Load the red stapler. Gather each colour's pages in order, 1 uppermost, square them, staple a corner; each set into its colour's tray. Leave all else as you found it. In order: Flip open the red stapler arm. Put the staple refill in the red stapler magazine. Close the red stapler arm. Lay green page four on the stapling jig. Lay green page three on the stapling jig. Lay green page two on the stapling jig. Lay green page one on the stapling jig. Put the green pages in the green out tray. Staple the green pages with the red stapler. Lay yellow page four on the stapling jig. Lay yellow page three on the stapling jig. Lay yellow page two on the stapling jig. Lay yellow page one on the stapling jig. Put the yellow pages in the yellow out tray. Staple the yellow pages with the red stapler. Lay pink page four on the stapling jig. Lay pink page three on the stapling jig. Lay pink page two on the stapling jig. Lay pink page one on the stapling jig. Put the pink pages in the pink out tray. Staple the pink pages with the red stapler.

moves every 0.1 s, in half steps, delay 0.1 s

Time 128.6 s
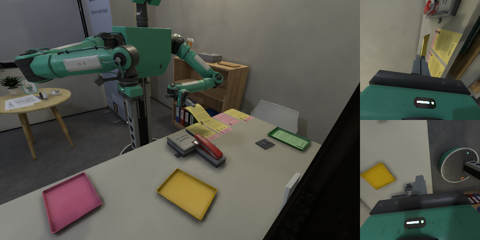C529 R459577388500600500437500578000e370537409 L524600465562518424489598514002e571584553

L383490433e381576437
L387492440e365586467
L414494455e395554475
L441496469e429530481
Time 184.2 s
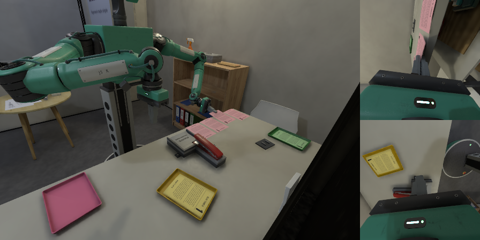C529 R480576380500600500424500565000e390539369 L570624499563518424488598513002e545554610

L479414491
L454422471
L428442447e518508467
L408462428e528534436
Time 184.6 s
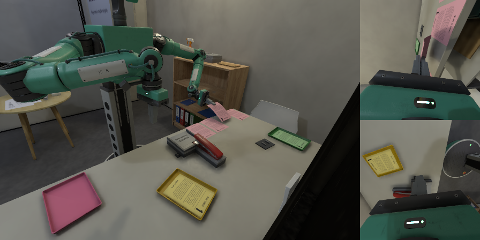C529 R480576380500600500424500565000e390539369 L562608495563517424489598513002e545549614

L396474419e527554415
L389480416500502500500e522566397
L387480415e515572385
L389480419e504574378
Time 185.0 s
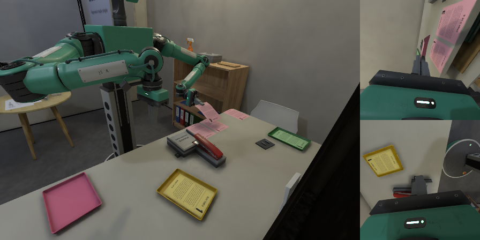C529 R480576380500600500424500565000e390539369 L539603477562518424489598513002e550559596

L386480418e493576368
L385484421e481574363
L385488425499502498500e464572366
L384490431e450568369
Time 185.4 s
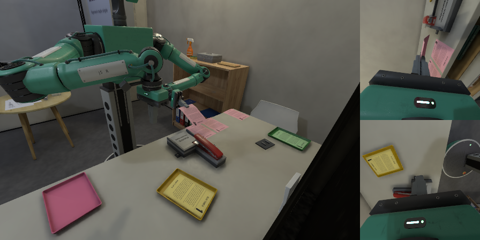C529 R480576380500600500424500565000e390539369 L514599459562518424489598514002e548576568

L385492437e440562375
L409494453e446544406
L438498469e460528438
L471498486e480510470
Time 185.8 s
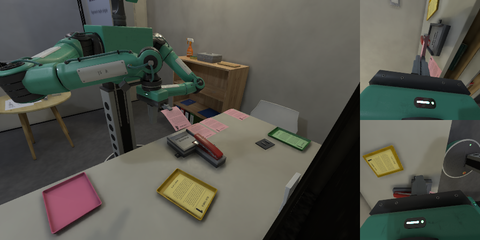C529 R480576380500600500424500565000e390539369 L491598446562517423490599513002e534590539

L492498498
hold
hold
hold
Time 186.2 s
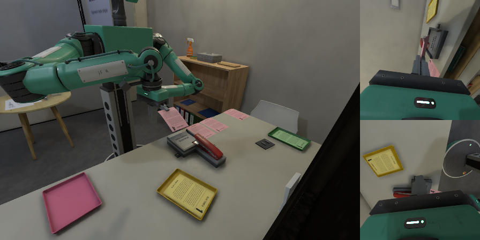C529 R480576380500600500424500565000e390539369 L490598445562517423490599513002e534591538

hold
hold
L500498504
L501498506
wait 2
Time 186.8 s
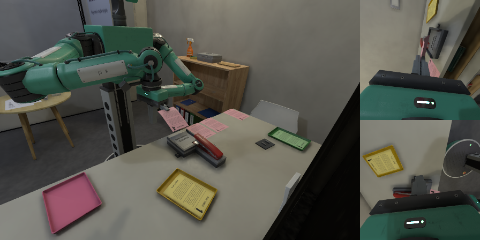C529 R480576380500600500424500565000e390539369 L490598445562517423490599513002e534591538

hold
L496516498
L493534492501498502500
L494552485
L500560479504500502500e488510495
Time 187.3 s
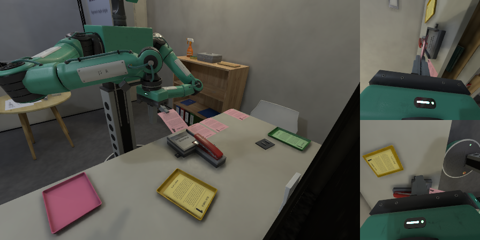C529 R480576380500600500424500565000e390539369 L489602444562518424489598514002e532592538

L515552470509502508500e499498494
L531536461515500514500e508488491
L539522455522500518500
L539508452525502520500
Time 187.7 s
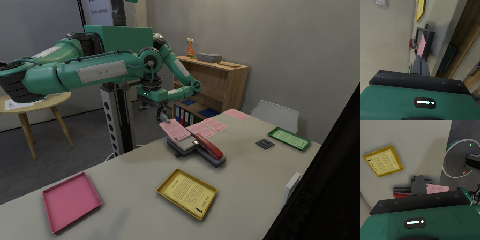C529 R480576380500600500424500565000e390539369 L493613437561526425483597520002e531593537

L538502457525500520500
L531498466523500519500
L523498475516500516500
L513498486510500510500
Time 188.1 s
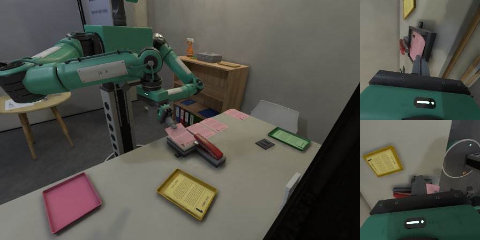C529 R480577380500600500424500565000e390539369 L501615427555548432470588538002e534588532

L504496495505500504500
hold
L499498503
hold
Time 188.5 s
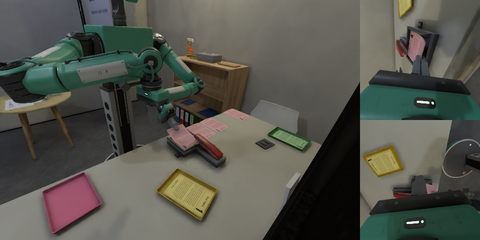C529 R480576380500600500424500565000e390539369 L502614425553554435466584542002e534587531

L499498503500500500512
L499498503
hold
hold
L500498504
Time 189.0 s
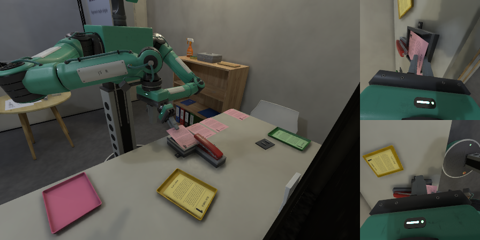C529 R480576380500600500424500565000e390539369 L502614425553554435466584542014e534587531

L494498510e504496500
L485498522
L474498543
L469498562500500500540
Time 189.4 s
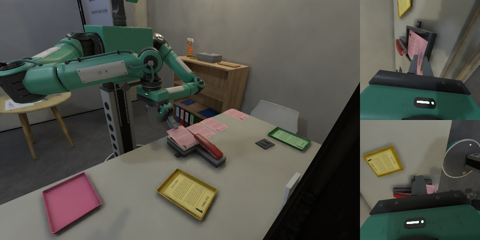C529 R480577380500600500424500565000e390539369 L499614429553554435466584542014e534587533

L488504579500500500540
L517510590500500500540e528494576
L551520593500500500540e539478600
L570526586500500500536e540470613
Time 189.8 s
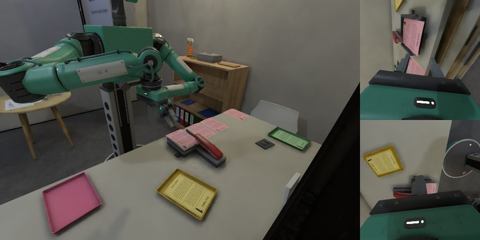C529 R480576380500600500424500565000e390539369 L500616445553554435466584542054e537588543

L572528574e532468604
L561526555e524470581
L547522530
L536520510
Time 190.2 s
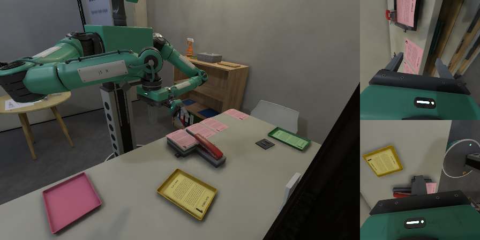C529 R480576380500600500424500565000e390539369 L516622459553554435466584542090e545582565

L530520499
L528518496
L526518497
L524516498
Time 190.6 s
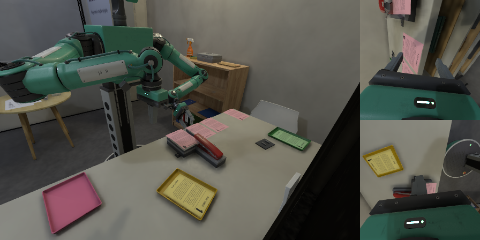C529 R480576380500600500424500565000e390539369 L522627459553554435466584542090e546580570

L519512496
L512508497
hold
hold
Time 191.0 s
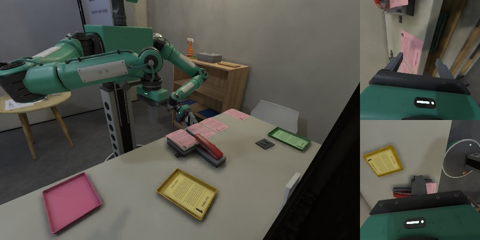C529 R480576380500600500424500565000e390539369 L526630458553554435466584542090e546579571

L499498503
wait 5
L498498501
hold
hold
L499520498
L500538496
L501538497
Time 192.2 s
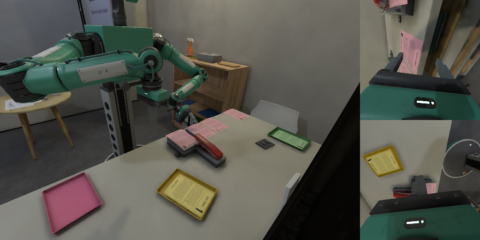C529 R480576380500600500424500565000e390539369 L526633458553554435466584542090e545581570

L499526503e496506493
L482514524
L467506542
L472506535
